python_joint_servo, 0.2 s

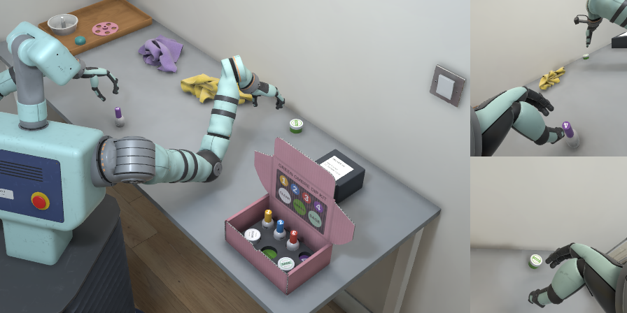R joints 54 28 17 90 34 -132 111, 627 -448 886, 28 5 -96, 22 -98 1, 55, tips 13 6 105, 18 73 106, 4 73 105. L joints 63 47 -36 106 88 -72 53, 556 48 879, -13 -40 -91, -84 53 -10, 33, tips 13 -17 104, 18 -62 105, 4 -63 105. Torso joints 151. Base. Camera -915 -773 2070, 72 20 -67, 26 -96 0
right.servo_j([0.943, 0.488, 0.297, 1.569, 0.588, -2.301, 1.942])
right.gripper.move(0.055)
right.move_thumb(0.013, 0.006, 0.105)
right.move_index(0.018, 0.073, 0.106)
right.move_middle(0.004, 0.073, 0.105)
left.servo_j([1.093, 0.815, -0.630, 1.843, 1.540, -1.259, 0.925])
left.gripper.move(0.033)
left.move_thumb(0.013, -0.017, 0.104)
left.move_index(0.018, -0.062, 0.105)
left.move_middle(0.004, -0.063, 0.105)
torso.move(0.151)
base.move(0.000, 0.000, 0.000)

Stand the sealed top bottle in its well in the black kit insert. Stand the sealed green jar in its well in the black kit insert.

right.servo_j([0.968, 0.593, 0.267, 1.363, 0.552, -2.142, 1.954])
right.move_thumb(0.013, 0.005, 0.105)
left.servo_j([1.099, 0.812, -0.630, 1.830, 1.564, -1.261, 0.892])
left.move_thumb(0.012, -0.016, 0.104)
left.move_middle(0.004, -0.062, 0.105)
